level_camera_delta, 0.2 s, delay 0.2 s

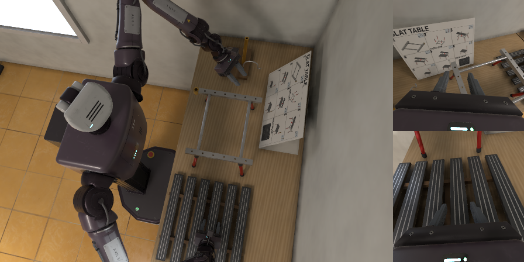R -29 1503 57, 14 71 69, 98 0 -20, 56. L 110 1222 646, 58 71 -40, -56 -1 -83, 45. Base. Camera 1541, -6 95 32, 100 6 0

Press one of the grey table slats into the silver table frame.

R500501500500500500477 L500500500 B500500500
